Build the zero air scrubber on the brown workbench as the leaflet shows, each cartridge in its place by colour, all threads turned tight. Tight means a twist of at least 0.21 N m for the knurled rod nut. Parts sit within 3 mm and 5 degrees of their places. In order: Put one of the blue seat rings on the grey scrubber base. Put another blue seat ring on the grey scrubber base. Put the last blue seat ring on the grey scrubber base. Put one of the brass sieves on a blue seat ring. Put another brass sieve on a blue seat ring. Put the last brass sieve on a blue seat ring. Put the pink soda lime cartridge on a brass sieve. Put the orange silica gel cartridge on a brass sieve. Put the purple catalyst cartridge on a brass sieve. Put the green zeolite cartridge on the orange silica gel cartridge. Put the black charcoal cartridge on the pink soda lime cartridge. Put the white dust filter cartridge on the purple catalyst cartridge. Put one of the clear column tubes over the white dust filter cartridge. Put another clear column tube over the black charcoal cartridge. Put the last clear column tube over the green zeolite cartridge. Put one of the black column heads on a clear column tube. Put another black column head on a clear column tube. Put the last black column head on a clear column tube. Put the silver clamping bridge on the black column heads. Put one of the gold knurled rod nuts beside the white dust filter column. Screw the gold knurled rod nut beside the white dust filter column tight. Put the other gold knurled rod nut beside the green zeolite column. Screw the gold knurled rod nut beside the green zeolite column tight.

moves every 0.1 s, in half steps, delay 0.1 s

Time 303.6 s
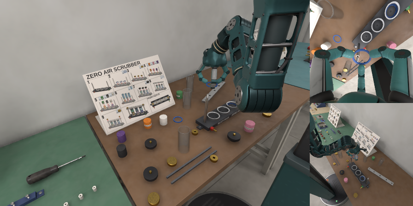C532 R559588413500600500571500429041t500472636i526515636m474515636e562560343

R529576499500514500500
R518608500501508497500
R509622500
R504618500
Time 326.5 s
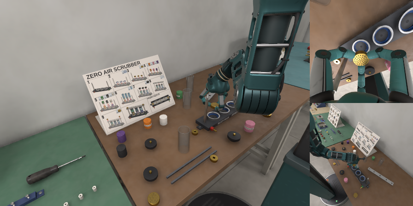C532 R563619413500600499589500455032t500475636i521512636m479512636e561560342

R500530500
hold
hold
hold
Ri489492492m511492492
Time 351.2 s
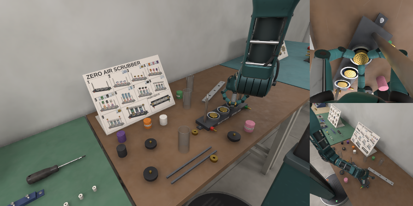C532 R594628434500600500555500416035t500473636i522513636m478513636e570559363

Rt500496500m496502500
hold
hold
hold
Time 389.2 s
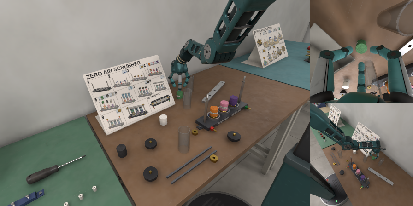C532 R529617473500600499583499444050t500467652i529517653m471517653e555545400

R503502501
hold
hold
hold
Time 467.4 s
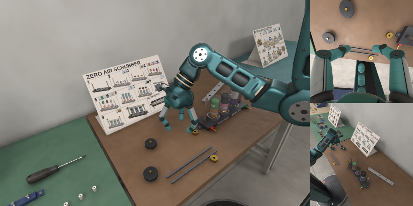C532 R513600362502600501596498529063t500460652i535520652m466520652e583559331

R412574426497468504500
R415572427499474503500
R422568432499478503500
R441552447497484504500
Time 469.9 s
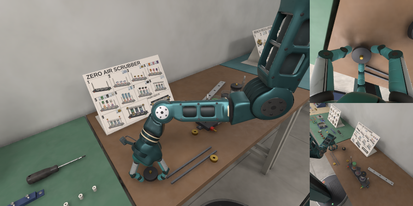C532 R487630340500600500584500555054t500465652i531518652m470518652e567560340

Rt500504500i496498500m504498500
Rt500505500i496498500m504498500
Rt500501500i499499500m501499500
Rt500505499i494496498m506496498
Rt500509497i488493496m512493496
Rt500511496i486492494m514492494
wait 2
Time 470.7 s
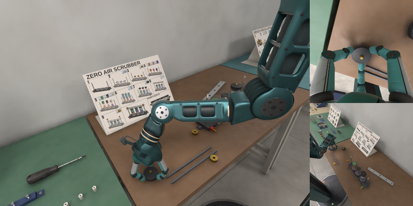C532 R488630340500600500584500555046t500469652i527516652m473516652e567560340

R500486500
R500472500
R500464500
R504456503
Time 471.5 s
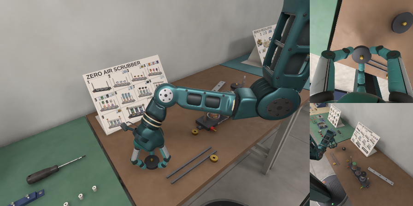C532 R491616343499600500585500552046t500470652i527516652m473516652e571560340

R574430570500528500500
R576432573502530499500
R577434575501536497500
R578438577501540497500
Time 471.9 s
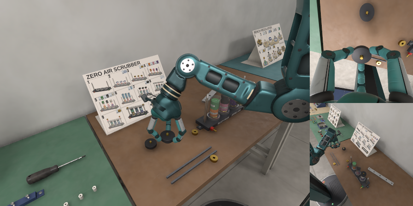C532 R506601358499600500594501534046t500470652i527516652m473516652e580560335

R580444578501544497500
R582450581501548497500
R583458583501550497500
R587464586501554497500
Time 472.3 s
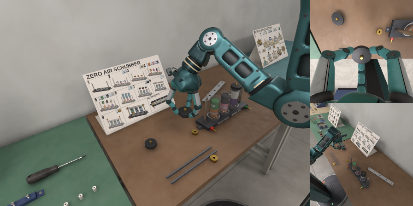C532 R524588375499600499600501501046t500470652i527516652m473516652e580560330

R588474588501554497500
R589480589501554497500
R589488591501550497500
R589494589501546497500
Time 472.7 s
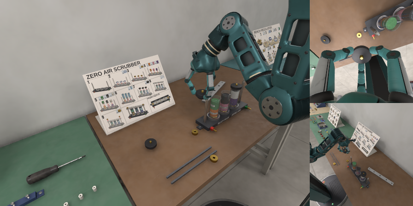C532 R543582394499600499592501461046t500470652i527516652m473516652e574560334

R581506580501538497500
R567520565501530497500
R542538542503518496500
R520550521503508496500
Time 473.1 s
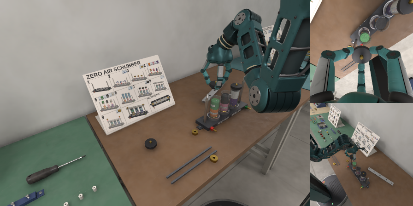C532 R561583410499600499577500436046t500470652i527516652m473516652e572560344

R506550508
R501544502
R498526501
hold
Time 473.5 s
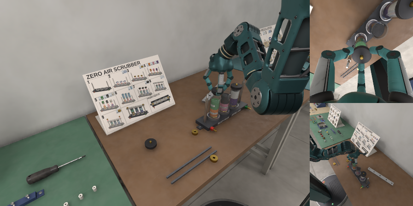C532 R563593413500600500575500434046t500470652i527516652m473516652e572560340

hold
R500500500
hold
hold
hold
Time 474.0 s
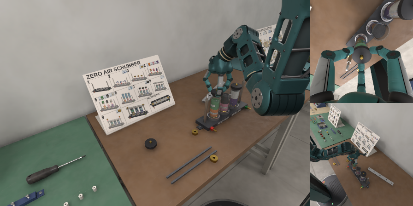C532 R563594413501600500575500434046t500470652i527516652m473516652e572560340

R498512501
R498524501
R498526501
R500522500
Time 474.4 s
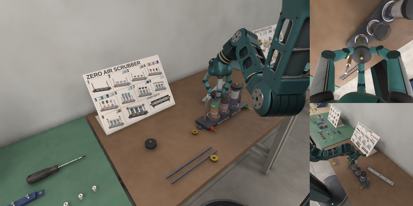C532 R563598413500600500575500434046t500470652i527516652m473516652e572560339

R500512500
R500504500
hold
hold
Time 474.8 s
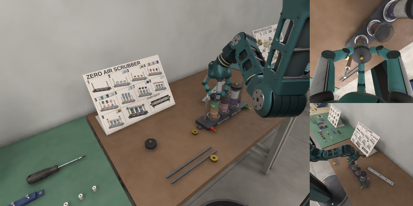C532 R563600413500600500575500434046t500470652i527516652m473516652e572560338

Rt500508497i490494497m510494497
Rt500503499i497498499m503498499
Rt500499500i501500500m499500500
Rt500499500
Rt500498500i501501500m499501500
Rt500498500i502501500m498501500
Rt500495500i504502500m496503500
Rt500495500
hold
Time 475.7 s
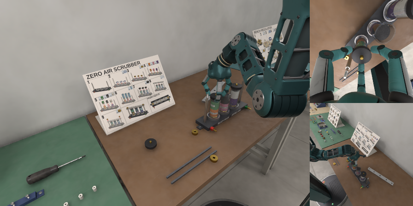C532 R563600413501600500575500434056t500464652i531518652m469518652e572560338

hold
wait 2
R500486500t500498500i502501500m499501500
R500472500
R500462500t500499500
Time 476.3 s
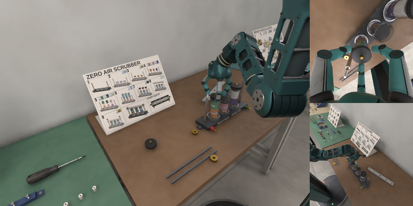C532 R563599413501600500575500434060t500461652i533519652m467519652e572560338

R499454498
R494446496498498501500
R485444492498494501500
R459456481500484500500
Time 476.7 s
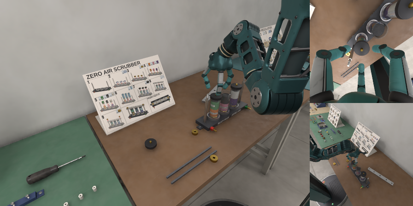C532 R562587413500600500576500435063t500460652i535520652m466520652e572560343

R432474468500472500500
R409494454498460501500
R394510447498452501500
R391524446500450500500
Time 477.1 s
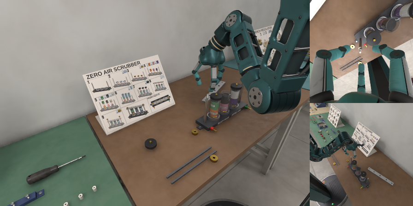C532 R549583406500600500587500450063t500460652i535520652m466520652e572560342

R392536447499452503500
R395548448499454503500
R400558450499456503500
R404566453499460503500
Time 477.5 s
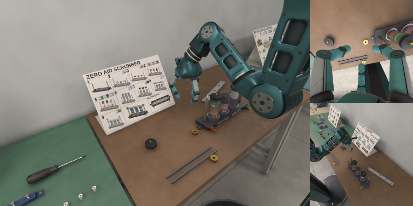C532 R522591393501600500599499489063t500460652i535520652m466520652e572560340

R407572455499464503500
R410578456499468503500
R413580457499472503500
R419578461499474503500
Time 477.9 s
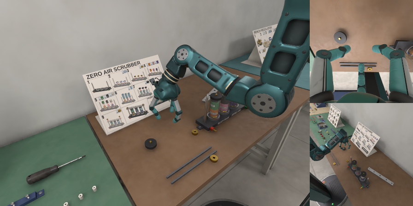C532 R502607383501600500599499516063t500460652i535520652m466520652e567560344

R428572465499478503500
R446554474500484504500
R464534482500490504500
R483518493501496502500
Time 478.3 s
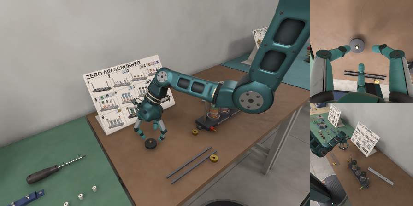C532 R489620376501600500596499529063t500460652i535520652m466520652e561559346

R496506500
hold
hold
hold
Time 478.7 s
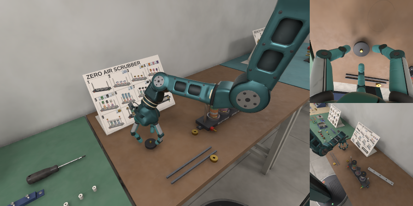C532 R487622376500600500595500531063t500460652i535520652m466520652e560559347

hold
hold
R500516500
R500532500
R500536500
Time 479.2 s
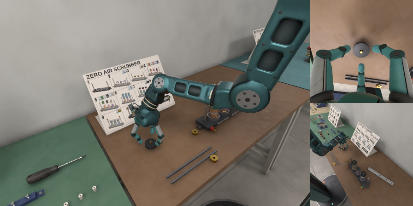C532 R487625376500600500595500531063t500460652i535520652m466520652e560559347

R500532500
R500520500
hold
hold
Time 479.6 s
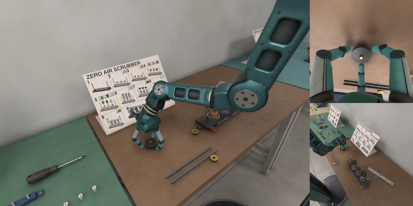C532 R487630376500600500595500531063t500460652i535520652m466520652e559559347

hold
Rt500502500i498499500m502499500
Rt500505500i496498500m504498500
hold
Rt500504500i496498500m504498500
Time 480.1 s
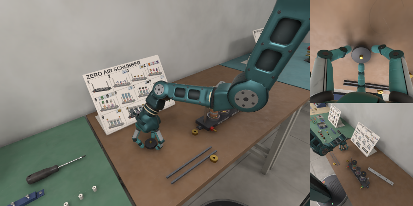C532 R487630376500600500595500531057t500464652i532519652m468518652e559559347

Rt500504500i496498500m504498500
Rt500504500i496498500m504498500
Rt500504500i496498500m504498500
Rt500501500i499500500m501500500
Rt500504499i494497498m506497498
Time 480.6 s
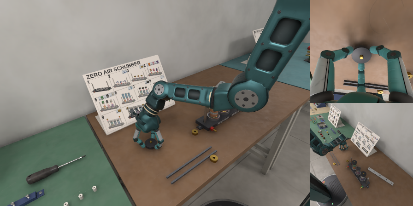C532 R487630376500600500595500531049t500468653i529517653m472516653e559559347

Rt500509497i489494496m511494496
Rt500511496i486492494m514492494
hold
Ri487492495m513493495
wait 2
R498486501
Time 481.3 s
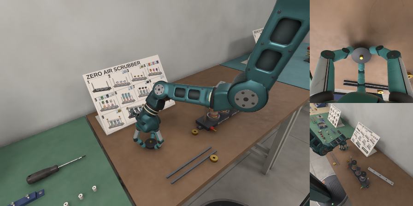C532 R487630376500600500595500531046t500469652i527516652m474515652e559559347

R501474502
R506470508500502500500
R515468520500508500500
R528458537500516500500
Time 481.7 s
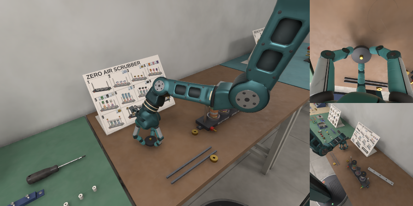C532 R487626376500600500595500531046t500469652i527516652m474515652e560559347

R539450550500520500500
R535458547500518500500
R525470536499514498500
R525470536499516498500
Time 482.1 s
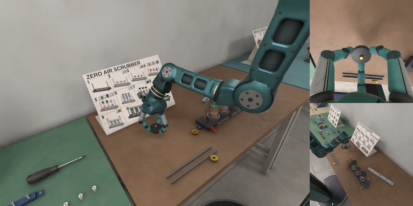C532 R494616386499600500598501518046t500469652i527516652m474515652e563560347

R534462543500520500500
R552448558500526500500
R568438571501532497500
R566446563501530497500
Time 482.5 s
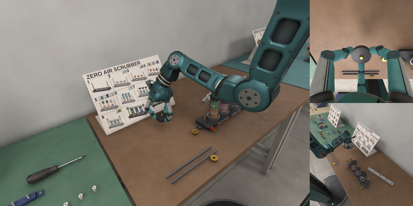C532 R504606398499600500600501500046t500469652i527516652m474515652e565560349

R557458550500526500500
R542470534500520500500
R533478526501514497500
R548474532501520497500
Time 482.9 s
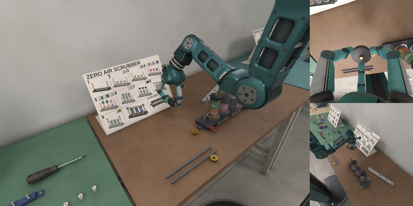C532 R515598407499600500598501483046t500469652i527516652m474515652e566560350

R569466543500528500500
R585464547500532500500
R587470543501532497500
R568480528501526497500
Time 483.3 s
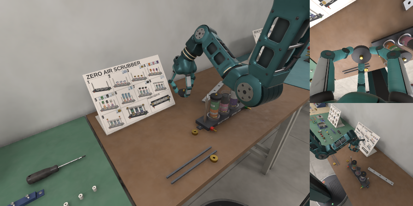C532 R532590416499600500592501461046t500469652i527516652m474515652e568559353

R547488517499518498500
R548490514499518498500
R563490517502524499500
R588492518500532500500
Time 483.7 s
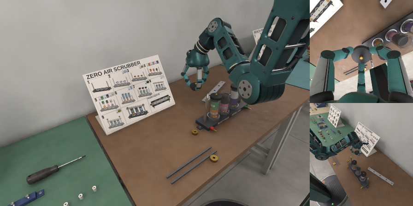C532 R542588420500600500586500449046t500469652i527516652m474515652e569559353

R603492517499536498500
R588496509499530498500
R563500504499522498500
R552502500501520497500
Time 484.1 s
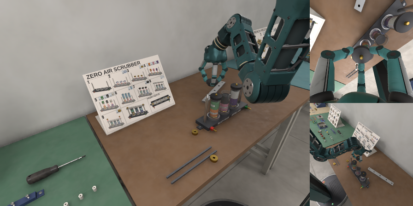C532 R562586423499600500571500430046t500469652i527516652m474515652e573559353

R552504500501520497500
R556514500500520500500
R556524500500520500500i488492496m512492496
R537532501
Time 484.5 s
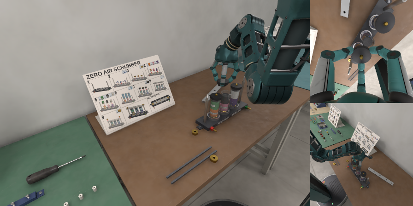C532 R574588423499600500559500420046t500469652i527516652m474515652e574560351

R513534500501504497500
R499524498
R497508499t500511496i488492495m512492495
Ri488492495m512492495
